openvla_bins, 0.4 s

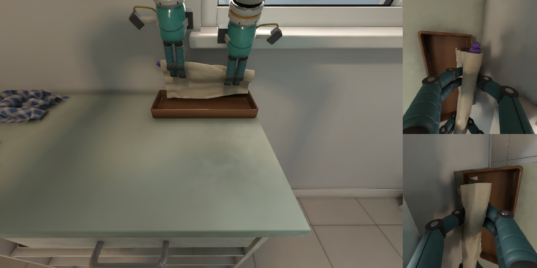R 81 -158 420, 1 42 91, -1 91 -42, 0, tips 0 -7 144, 12 9 146, -12 8 145. L -59 -178 407, 0 46 89, 1 -89 46, 13, tips 0 15 145, 12 -14 146, -12 -18 147. Base. Head 0 42. Camera 1049, 0 -74 -67

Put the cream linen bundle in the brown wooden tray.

128 140 148 141 128 128 1 128 128 128 128 128 128 128 128 128 128 134 144 136 128 129 1 128 128 128 128 128 128 128 128 128 128 128 128 128 128
